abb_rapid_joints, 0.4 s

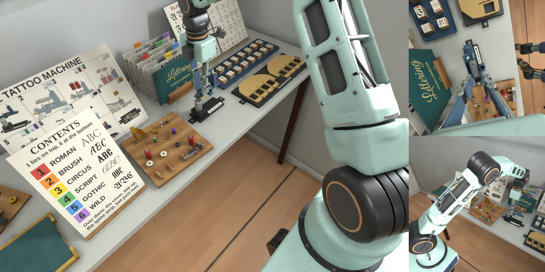R joints 32 46 21 78 -17 60 -97, 586 -195 130, -1 1 -100, -100 3 1, 25. Torso joints 400. Base. Camera 78 279 682, 48 -44 -76, -72 -69 -5
MoveAbsJ [32.1,46.1,20.5,77.6,-16.8,59.6,-96.9], vmax, fine, tool0;
g_MoveTo 24.5;
Set_torso [399.9];
Set_base [0.0,0.0,0.0];

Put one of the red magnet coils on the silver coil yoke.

MoveAbsJ [29.1,39.8,18.5,84.9,-13.9,57.8,-83.3], vmax, fine, tool0;
g_MoveTo 28.5;
Set_base [-0.1,0.0,0.0];
